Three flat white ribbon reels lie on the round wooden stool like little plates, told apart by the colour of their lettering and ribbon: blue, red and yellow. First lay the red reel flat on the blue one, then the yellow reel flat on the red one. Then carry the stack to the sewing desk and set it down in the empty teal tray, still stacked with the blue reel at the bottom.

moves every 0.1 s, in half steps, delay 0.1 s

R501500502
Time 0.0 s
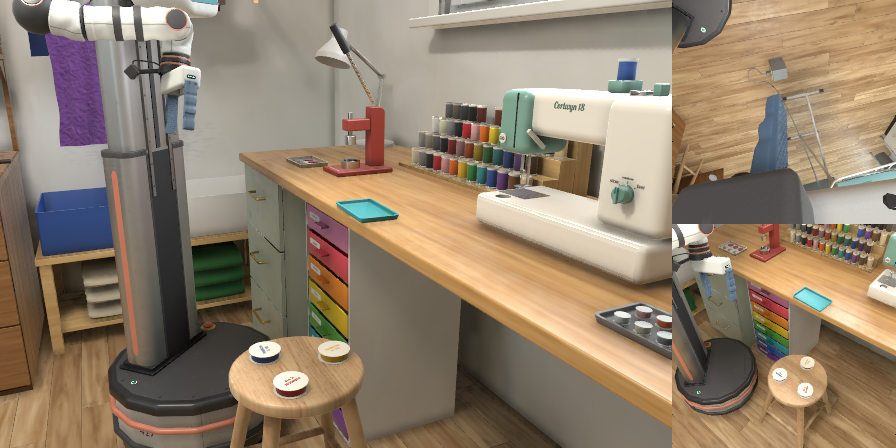C516 R412534554493596474558483420096e356472541

R502502503
R504508502e500506500
R503514501e502514496
R501520502e501520494
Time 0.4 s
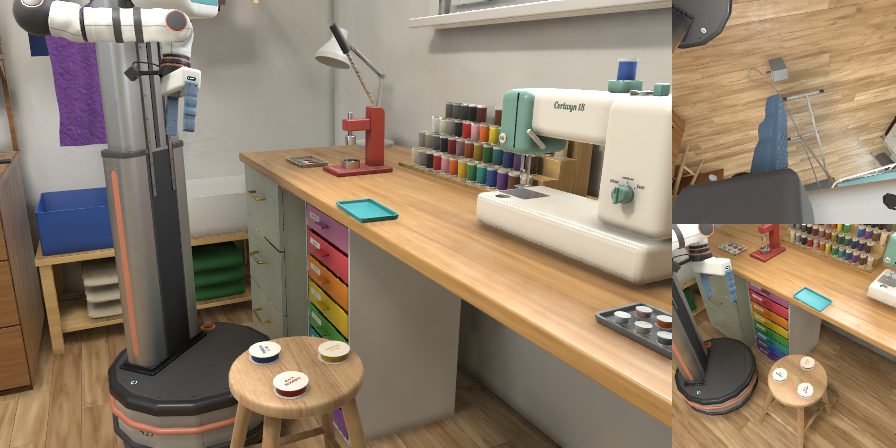C516 R412535554493596474558483420096e356472542

R501528502e502526496
R501534502e501534497
R502540503e500540500
R504546502e498544504
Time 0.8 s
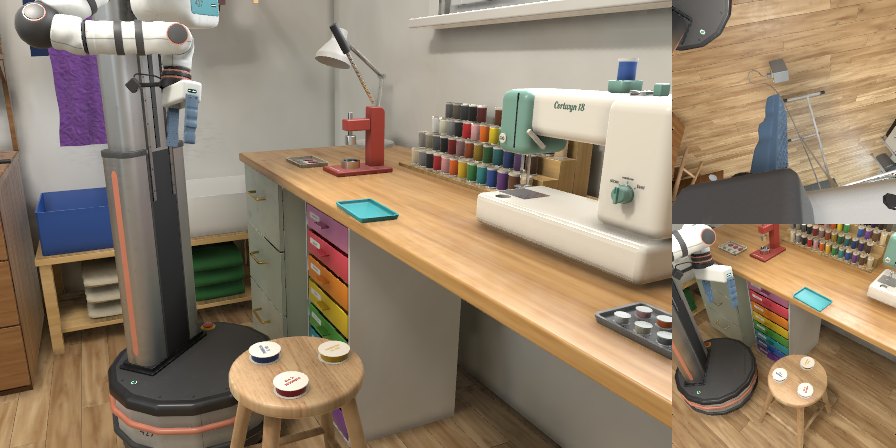C516 R412542554493596474558483420096e356478541

R503552501e496546509
R501546502e498542504
R501540502e499540498
R501540502e501538497
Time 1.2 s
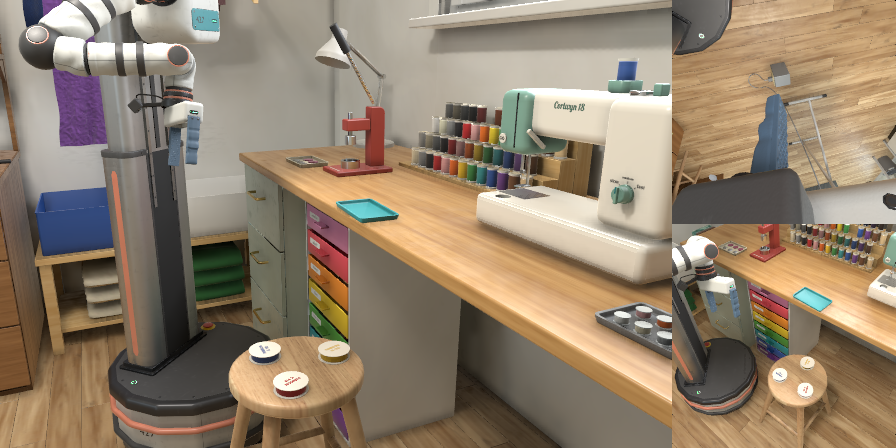C516 R412552555493596474558483420096e356488543

R501540502e501538497
R501540502e501540497
R504542502e502540499
R504538502e501540497
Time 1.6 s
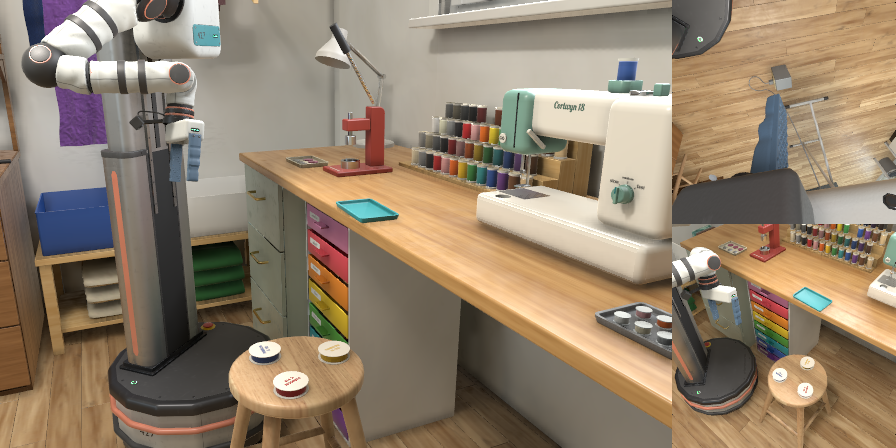C516 R412561554493596474558483420096e355497543

R501536502e501536494
R501540502e501538497
R501540502e501540497
R501542502e500540500
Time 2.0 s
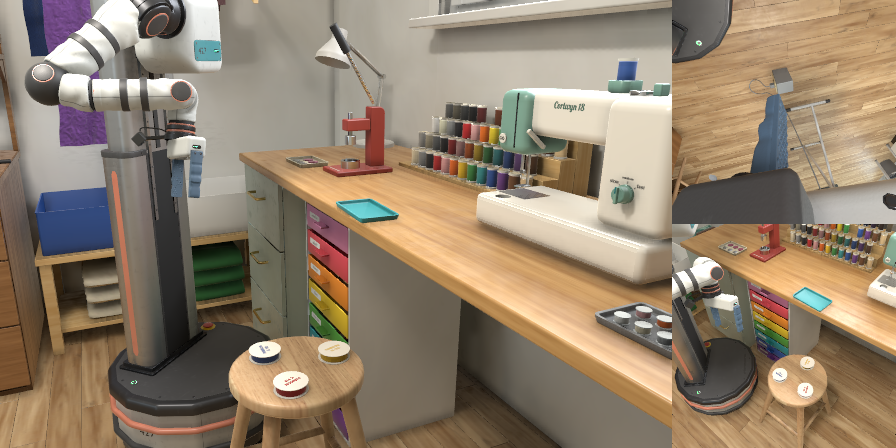C516 R412570555493596474558483420096e355506543

R503542501e500540500
R503540501e501538497
R501538502e501538497
R501538502e501538497
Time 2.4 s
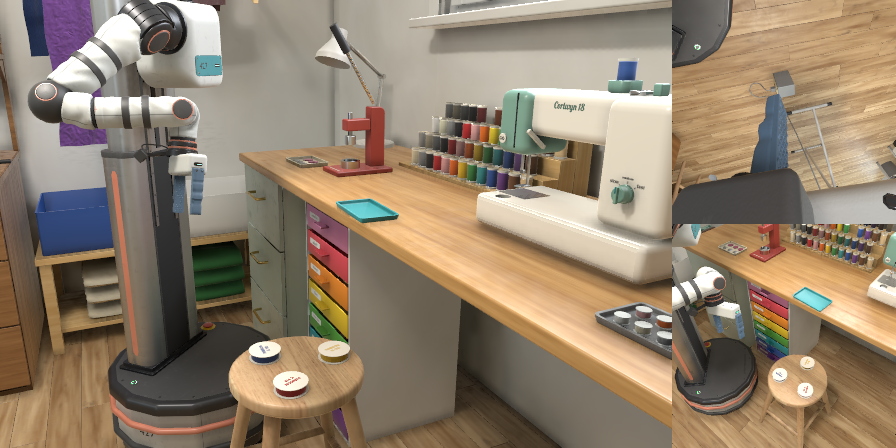C516 R412579554493596474558483420096e355515543

R501538502e502538496
R501536502e501538494
R503540501e502540499
R503540501e500540500
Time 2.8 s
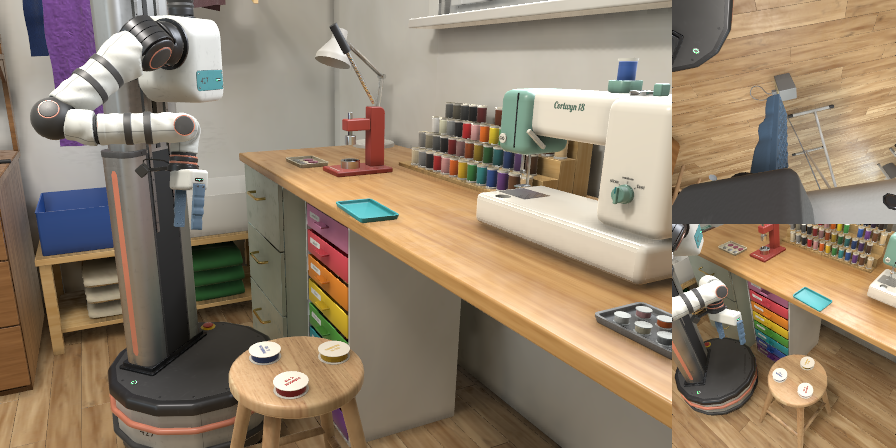C516 R412588555493596474558483420096e356524543

R501538502e501538497
R501540502e501538497
R501542502e500540500
R501538502e501538497
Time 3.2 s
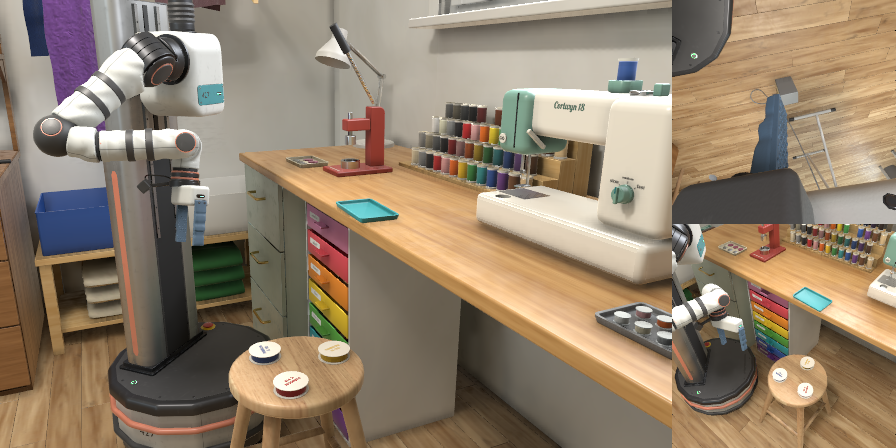C516 R412597554493596474558483420096e356533543

R501538502e502538496
R503540501e502540499
R503540501e500540500
R501540502e500538500
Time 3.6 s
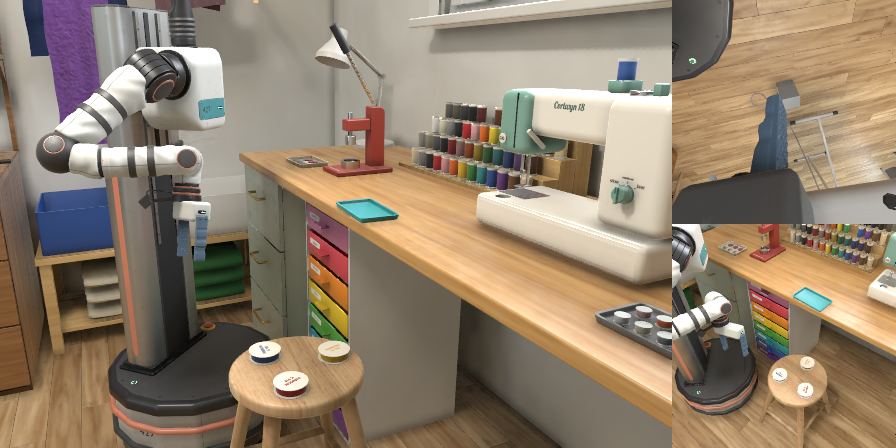C516 R412606554493596474558483420096e356542543

R501540502e501538497
R501538502e501538497
R501538502e501538497
R501538502e501538497
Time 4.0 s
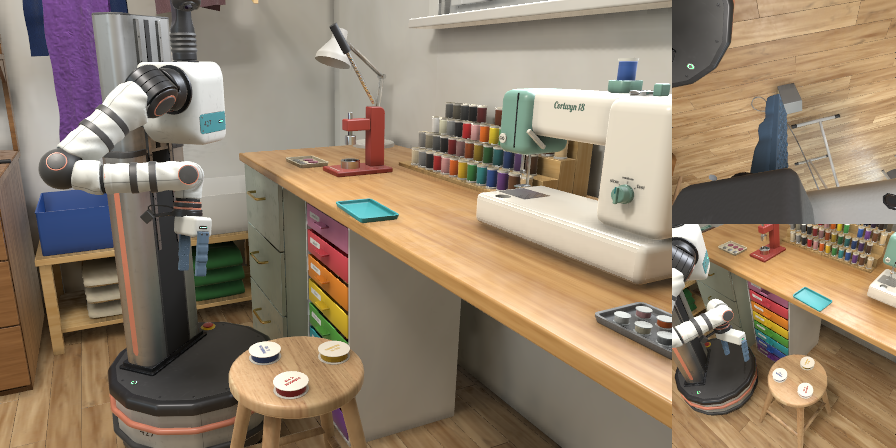C516 R412614555493596474558483420096e356550543

R501536502e501536494
R503532501e505534490
R503524501e506528487
R501518502e504520491
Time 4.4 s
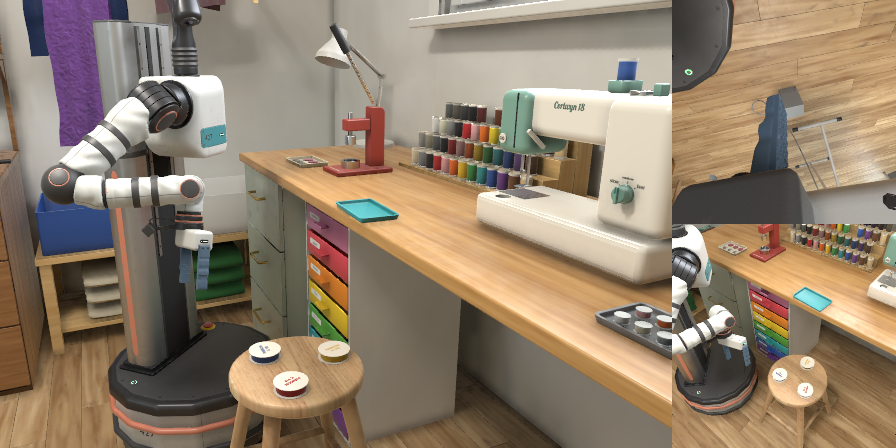C516 R412622555493596474558483420096e356559542

R501510502e501510497
hold
hold
hold
R513508494501500494500
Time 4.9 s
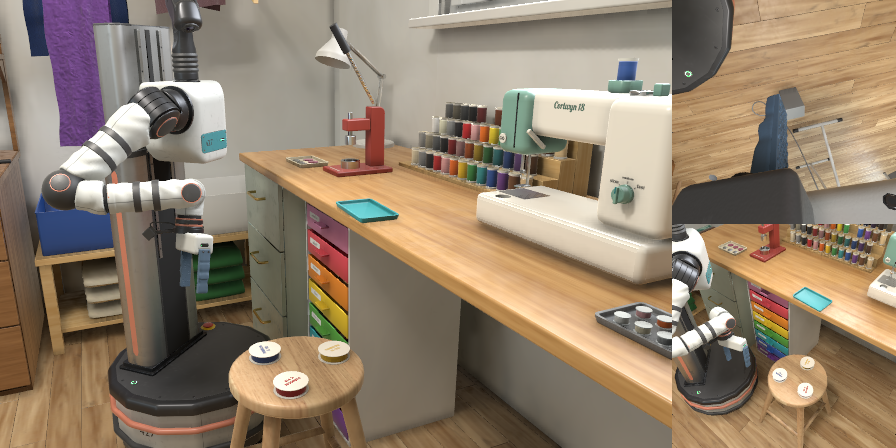C516 R412623555493596474558483420096e356561541

R527516487505500490500
R545522478510502482500
R558526472513504475500
R562526467513506473500
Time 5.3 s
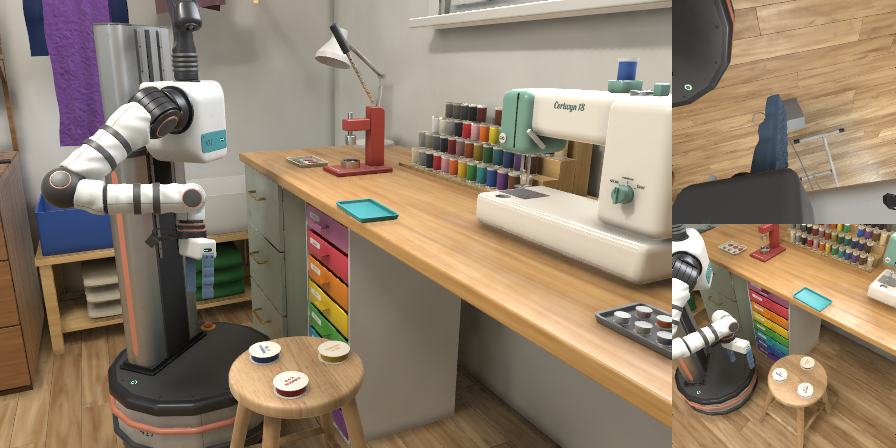C516 R418626552501598478556481419096e359559537

R564522466517508470500
R563518465519510471500
R562514463520514473500
R560512464519514471500
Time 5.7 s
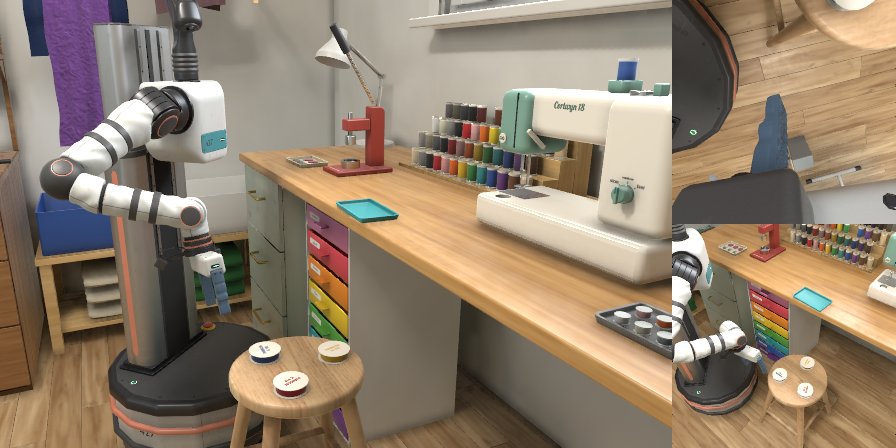C516 R431632544519598490547482414096e363553530

R557508466519514471500
R551504468517516470500
R548502467515518471500
R545500466514518470500
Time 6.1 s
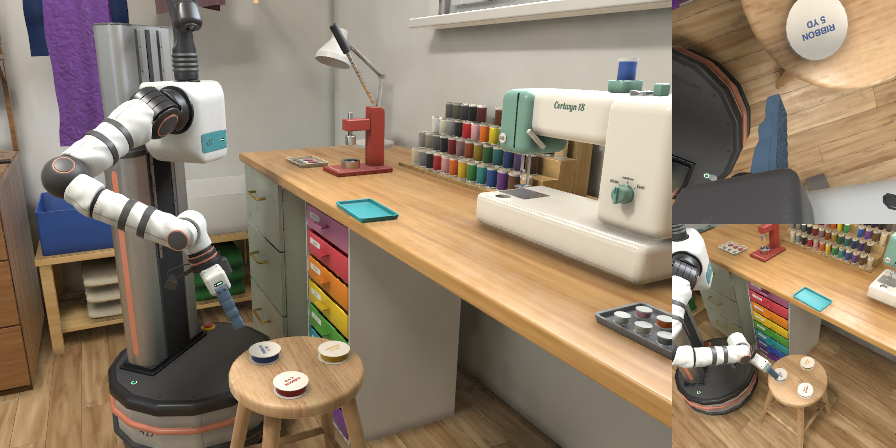C516 R443633536539592501534487407096e364552528

R543498468512518466500
R540498470508518469500
R536496470506520468500
R534494471504522469500
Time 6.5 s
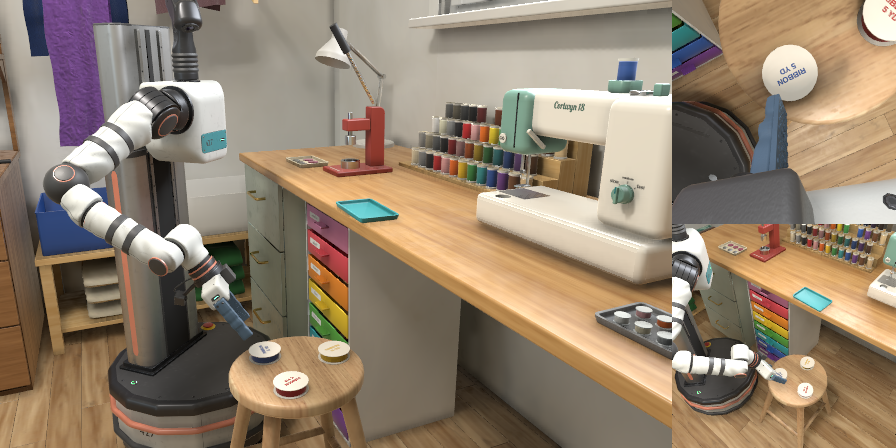C516 R453633529559581503519490402096e363557533

R531494471502522470500
R528492473499524469500
R526492474496526472500
R524492475497526476500
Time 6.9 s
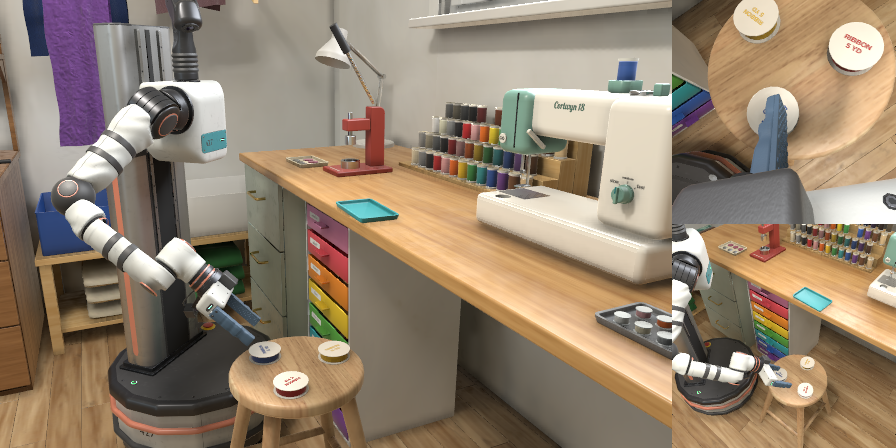C516 R459631522575566494500490401096e361566541

R522492474496526479500
R520492475494528480500
R518494476496528483500
R518496479499528487500
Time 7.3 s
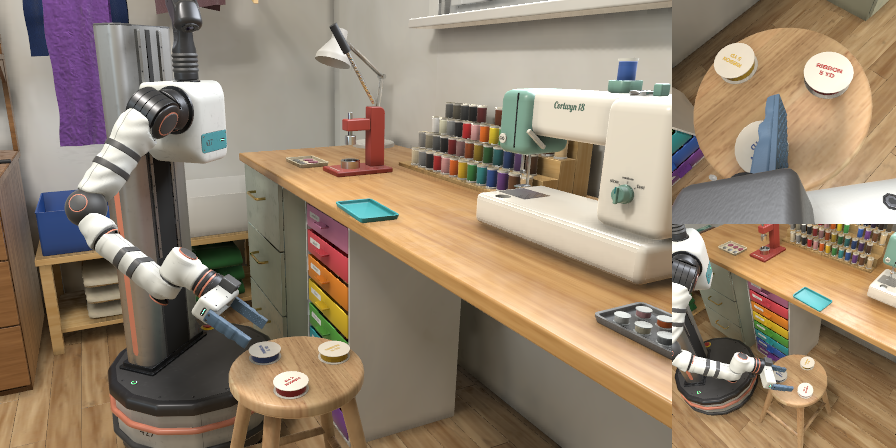C516 R464630516582552476479489403096e363575552

R519498478498530489500e531540556
R521502477500530493500e541542564
R521508482503530498500
R525518484508530505500
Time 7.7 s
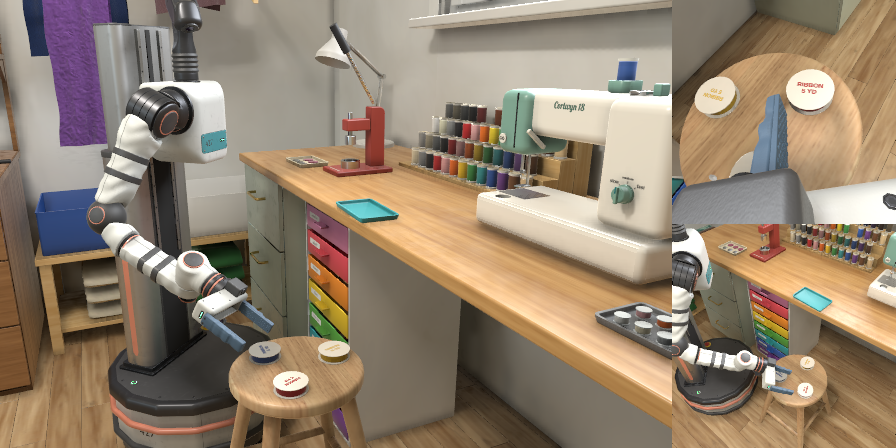C516 R468629510579545459458491410096e369583564

R527524483513528509500
R530532488517524515500
R532536494521518522500
R529538498523512525500
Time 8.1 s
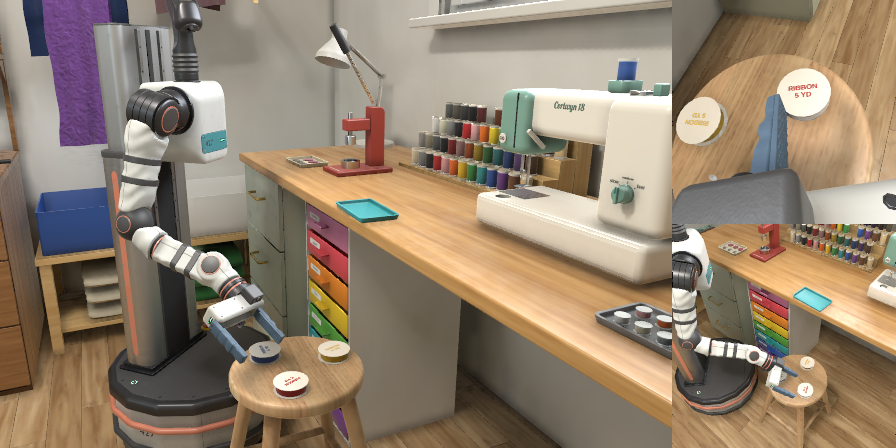C516 R473635507566554448441495420096e383589570

R526536500524510527500
R522530500524506527500
R515526502524504527500
R509520504524502527500
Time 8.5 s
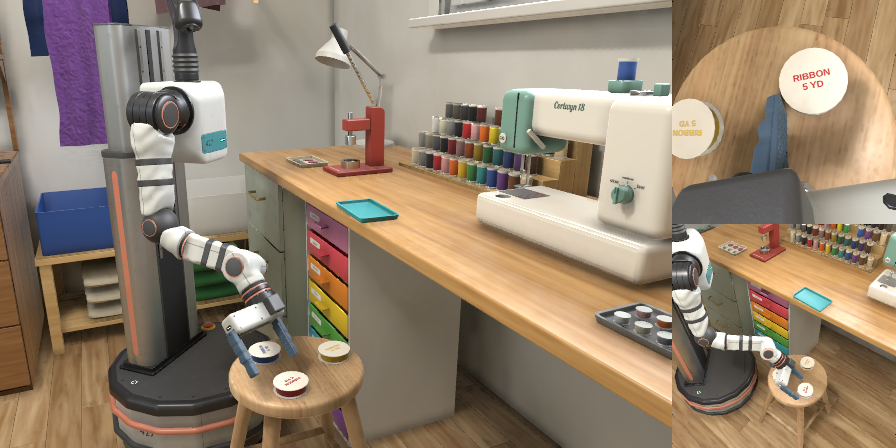C516 R480643506550574456436498423096e398590569

R509514506523500525500
R506506506519498519500
R503502505512498511500
hold
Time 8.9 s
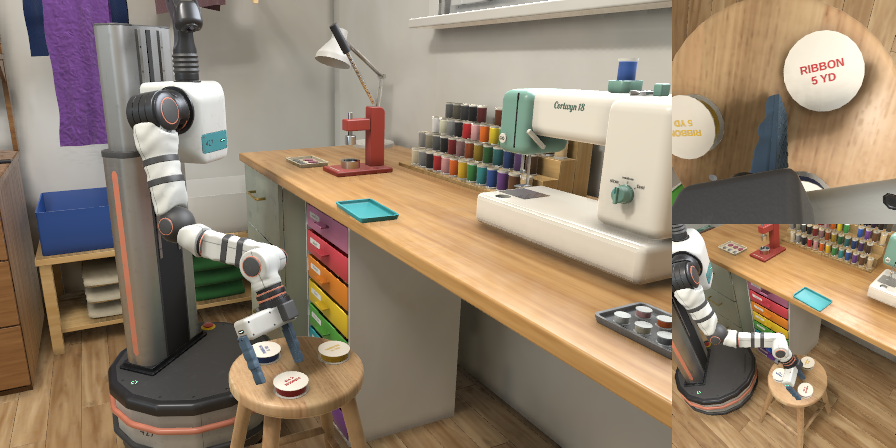C516 R482646507536588470436500423096e408588564

R499498503501500502500
R498498501
hold
R502500499
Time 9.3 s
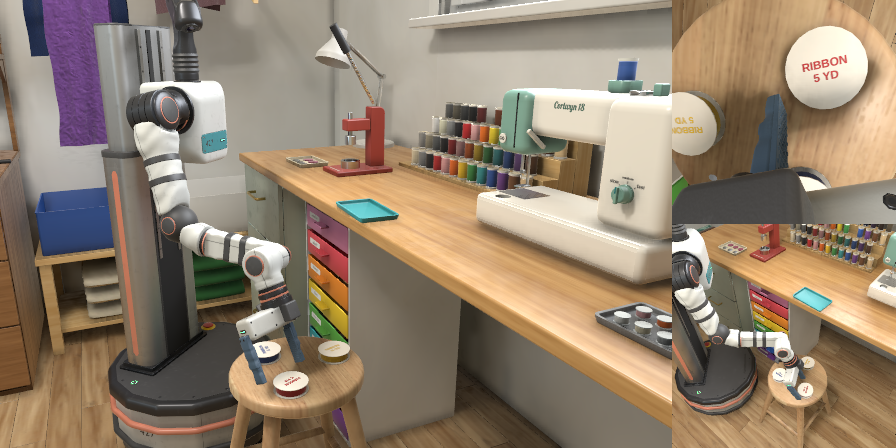C516 R482647508534590472436500423096e410587563

R507508496
R512518492
R515520490
R513518491
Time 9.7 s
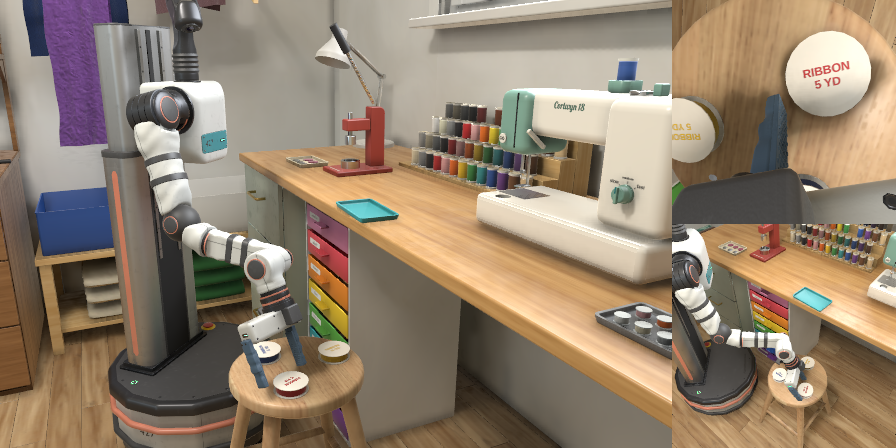C516 R483649506534590472436500423096e412586562

R510514494
R507510496
R503506498
R502504499
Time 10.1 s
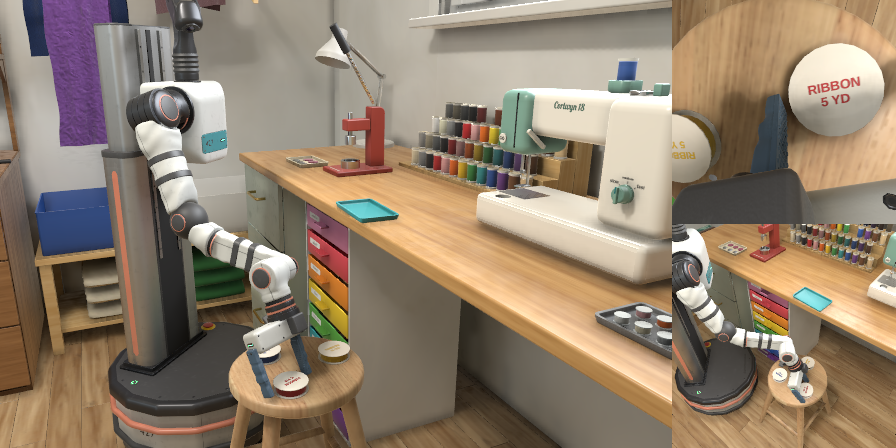C516 R486652505534590472436500423096e417585561

hold
hold
R500498500498500501471
hold
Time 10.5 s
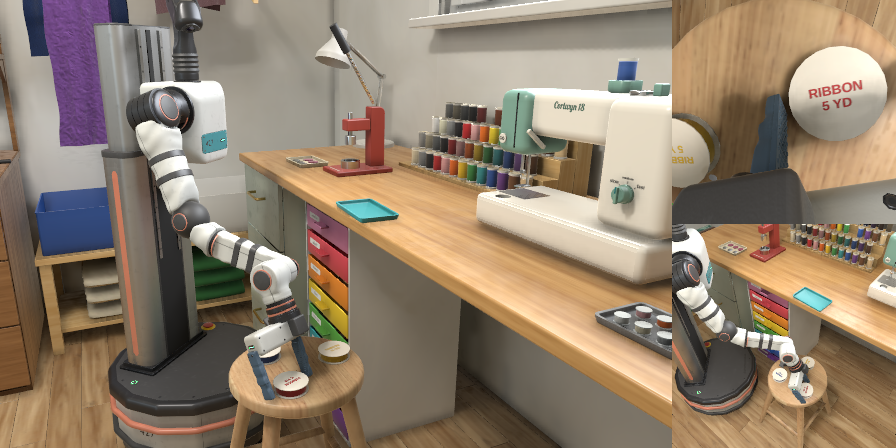C516 R486653504534590472436500423096e417584561

hold
hold
hold
hold
R499498503499500498496
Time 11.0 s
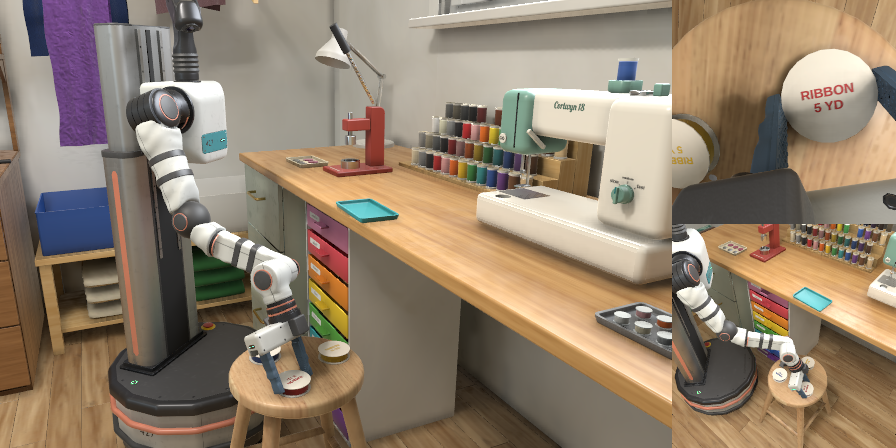C516 R486653504533590472436499423071e418584561

R499496503
R498486501
R498472501
R495456510
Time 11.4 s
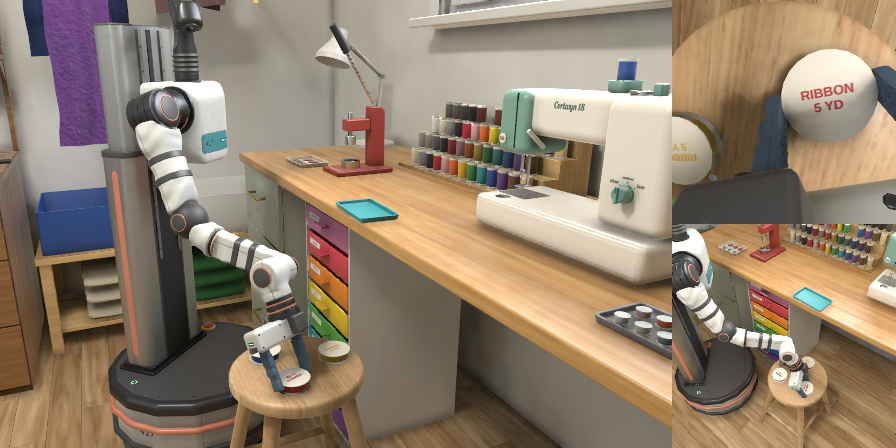C516 R486651504534590471436500423071e416585561

R487450525
R473468546502498499500
R459488566502496499500
R453498578500494500500
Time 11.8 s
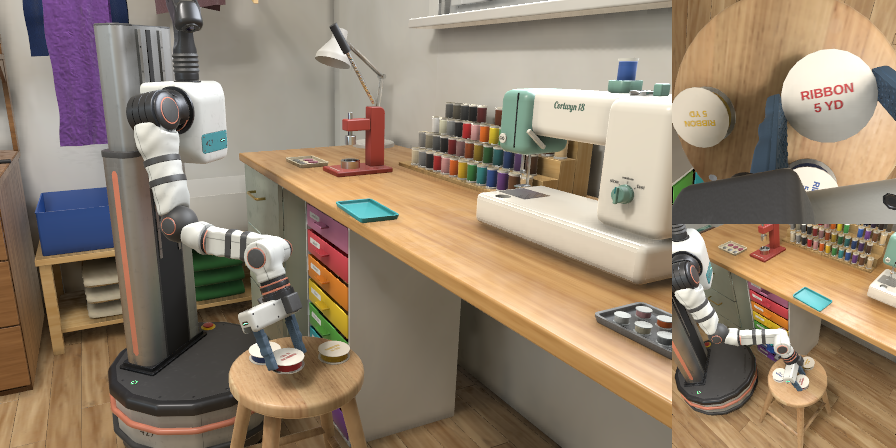C516 R481643511535589472437500423071e409588565

R450502582
R452504581503496501500
R456504576503494501500
R467504557
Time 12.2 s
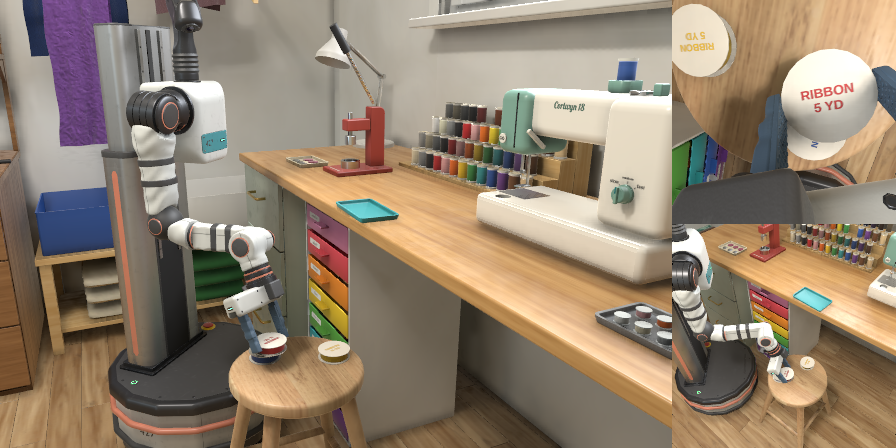C516 R471643529535590473439500421071e397591579

R478504536500498500500
R490502518
hold
hold
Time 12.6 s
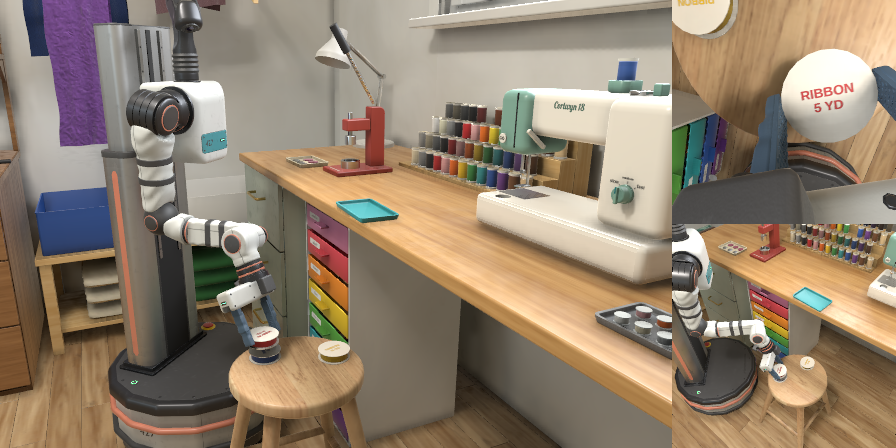C516 R466643535536590474440500420071e391590587

R500500500
R500502500
R504508502500496500500
R505514504501494502500
R505518504
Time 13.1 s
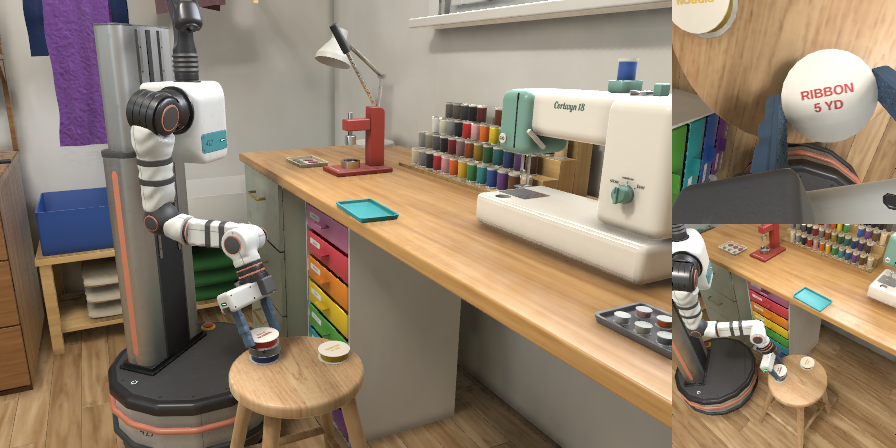C516 R467644535536590474441500419071e392590587

R502516503
R499512503
R499506503
R501504502
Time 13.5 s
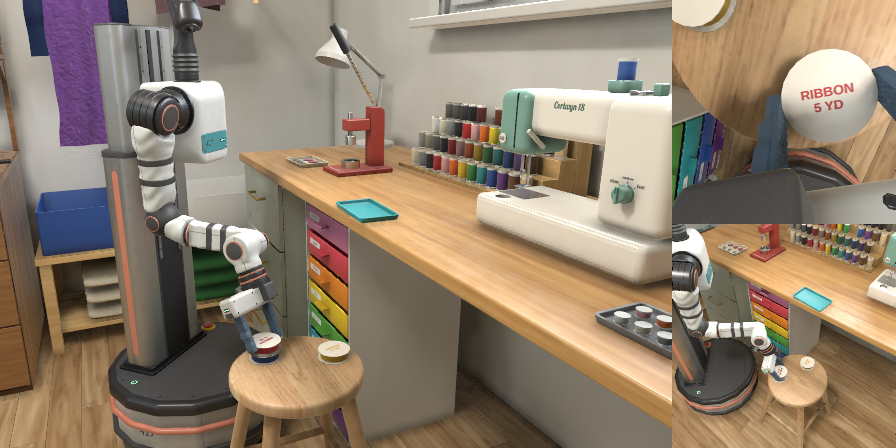C516 R467648536536590475443500418071e392590586

R500502500500500500525
hold
hold
hold
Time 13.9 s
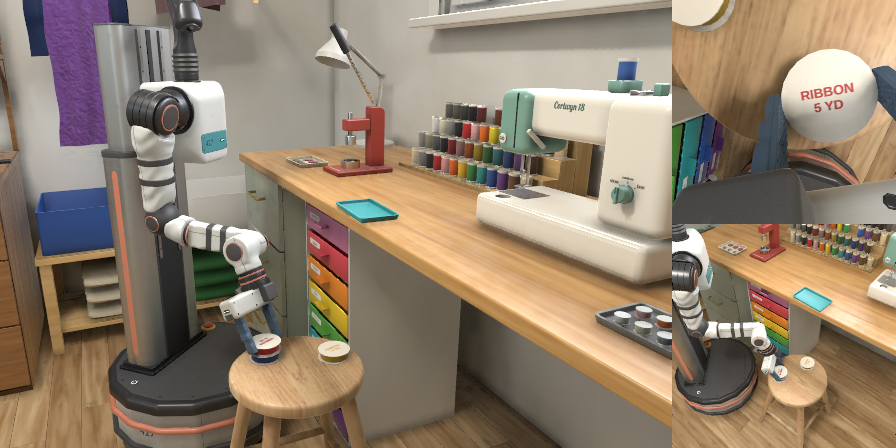C516 R467648536536590475443500418071e392590586

hold
R501500502
hold
hold
R503484505
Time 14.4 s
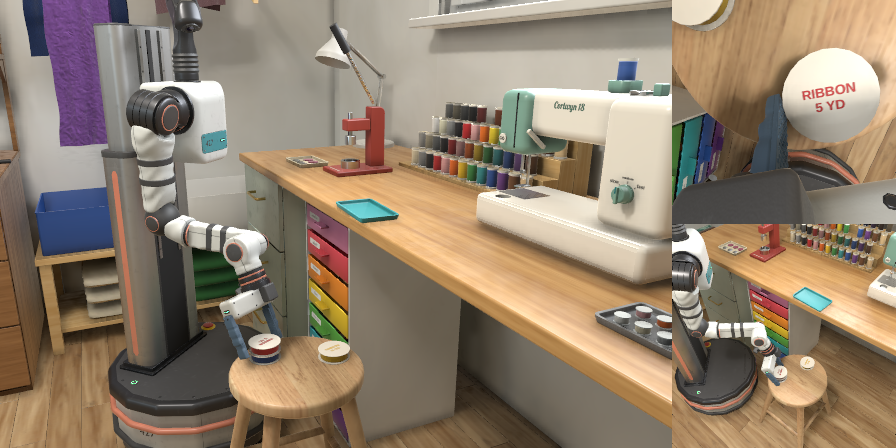C516 R467648536536590475443500418096e392590586

R508470509
R523470509500494500500
R540478507500490500500
R568494509500482500500
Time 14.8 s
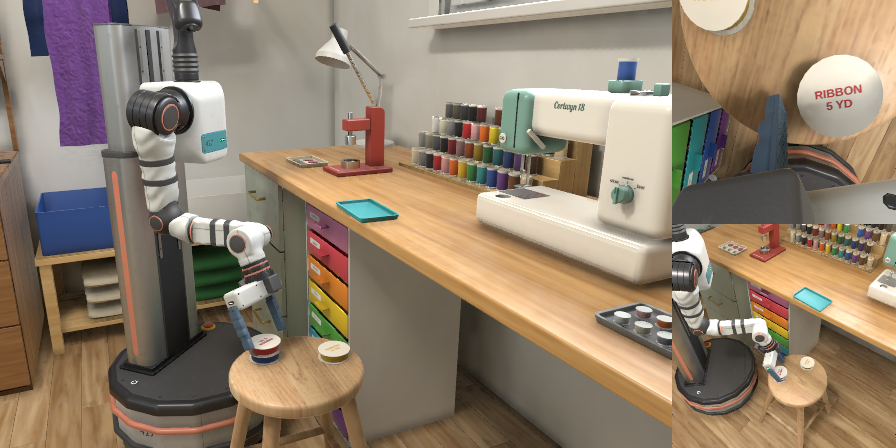C516 R471643537536590476445500417096e394590588

R590508511500476500500
R600514512500474500500
R599512513499474498500
R576508511499480498500
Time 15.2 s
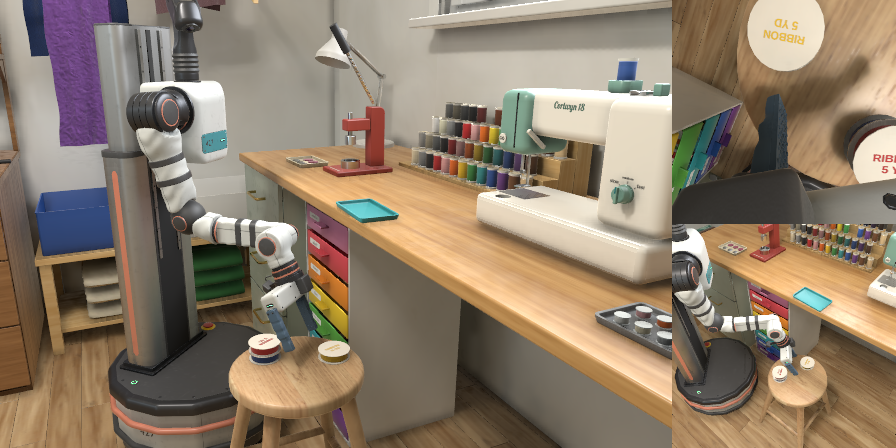C516 R490645539540590483461500408096e409589585

R546504506500488500500
R522502505
R507500503499498498500
hold
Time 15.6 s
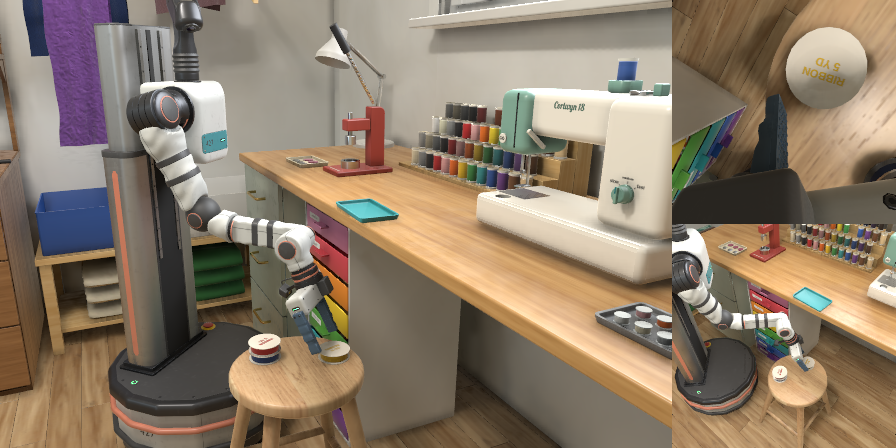C516 R499646541541590487468500405096e419586581

hold
R506510498
R514520496
R516524495
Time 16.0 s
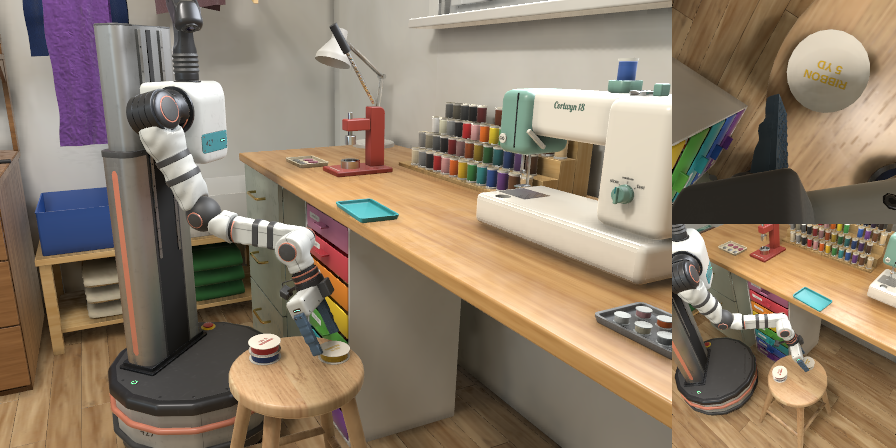C516 R500648540541590486469500405096e420586581

R514522496
R512516497
R508510497
R504506500
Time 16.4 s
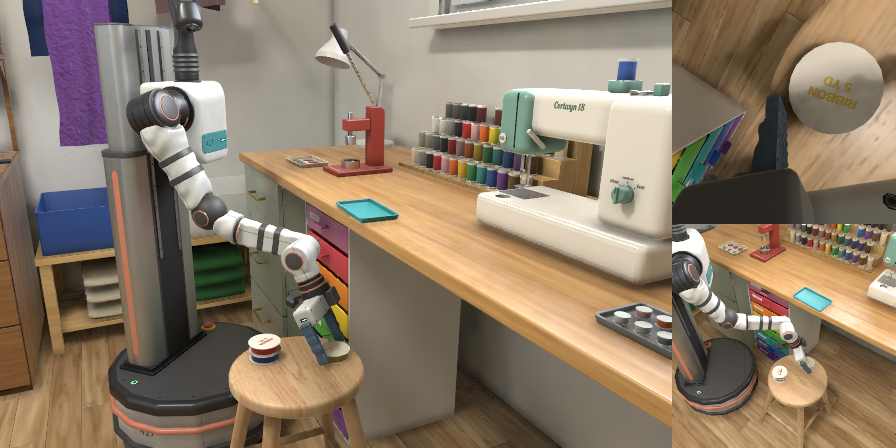C516 R503652539541590487469500405096e424584578

R504504500
hold
hold
R499498503500500500472
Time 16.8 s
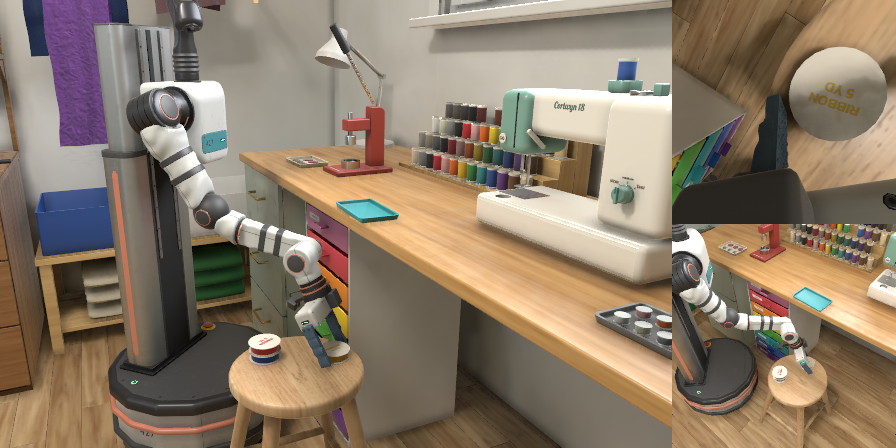C516 R504653539541590486468500405096e425584578

hold
hold
hold
hold
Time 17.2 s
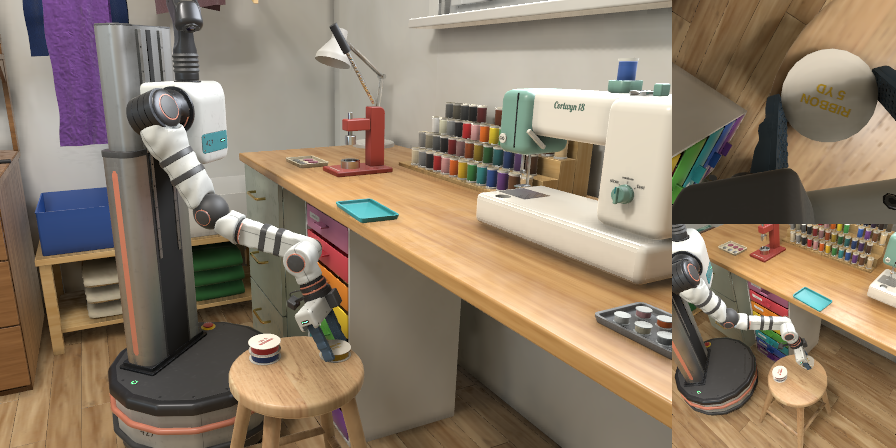C516 R504653539541590487468500405071e425584578

hold
R500500500500500500496
R500498500
R498486501
R498470501499502498500
R494446502
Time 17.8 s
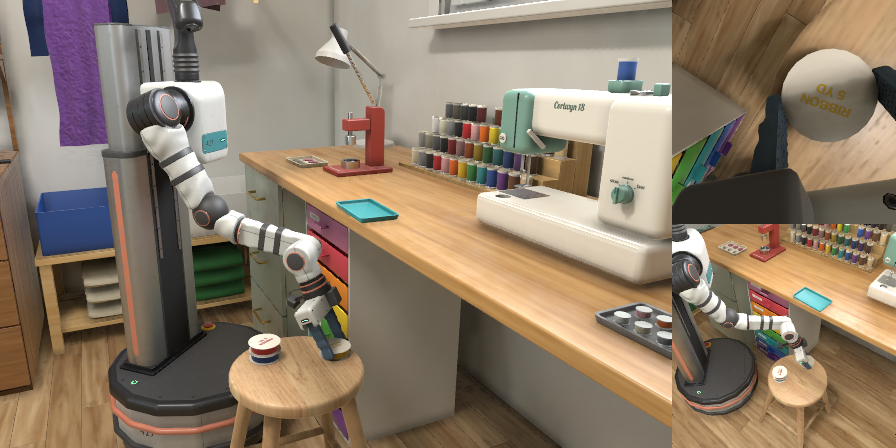C516 R504651539541590486468500405071e425584578

R483432499500504500500
R458444498500512500500
R434466497500518500500
R416486495500522500500
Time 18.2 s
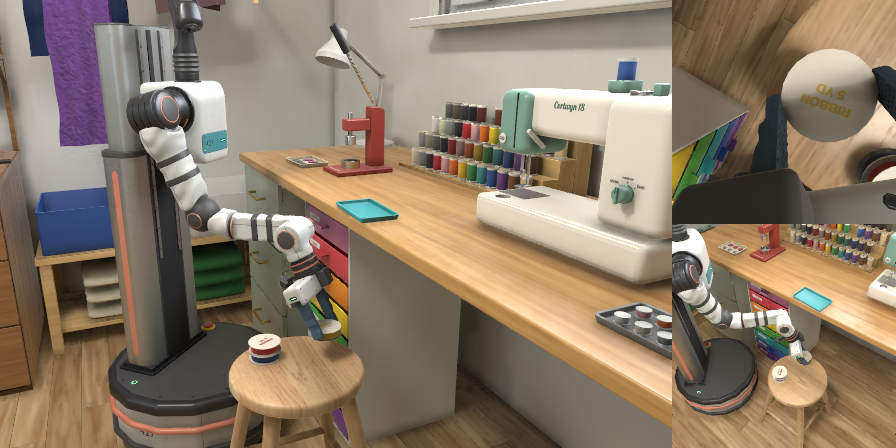C516 R497639538541590483462500408071e419586582

R407498493501524502500
R406504491501524502500
R412504492501522502500
R433502495500518500500
